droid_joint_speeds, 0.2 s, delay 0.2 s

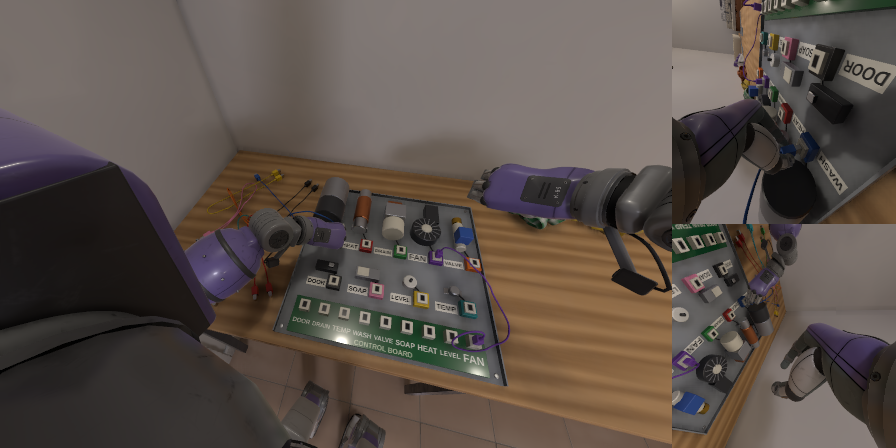R joints 118 57 -113 124 -115 22 149, 473 -74 1122, 74 11 -67, -16 99 -1, 13, tips 15 27 124, 15 67 125, 6 44 74, -10 40 66. L joints 0 35 -8 119 41 -45 -75, 415 212 893, 69 22 -69, -23 97 8, 3, tips 15 -33 124, 16 -58 125, 6 -44 67, -10 -41 59. Torso joints 518. Base. Head 28 52. Camera 95 35 1406, 54 29 -79, 47 -88 0

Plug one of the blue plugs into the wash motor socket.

[0.00, 0.00, 0.00, 0.00, 0.00, 0.00, 0.00, 0.86, 0.000, 0.000, 0.000, 0.000, 0.000, 0.000, 0.000, 0.000, 0.000, 0.000, 0.000, 0.000, 0.01, 0.12, 0.01, 0.06, 0.14, -0.03, -0.02, 1.00, 0.001, -0.005, -0.001, 0.000, 0.000, 0.000, 0.000, -0.002, -0.005, 0.000, -0.004, -0.008, 0.000, 0.000, 0.000, 0.00, 0.00, 0.00]
